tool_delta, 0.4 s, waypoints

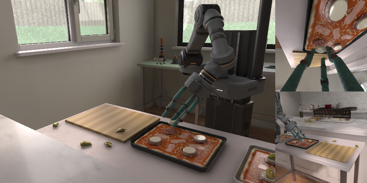R 126 346 805, -60 80 5, 33 30 -90, 46. Base. Camera 421, -1 28 96, 100 2 0

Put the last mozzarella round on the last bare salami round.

R502501505500501500499 B500500500
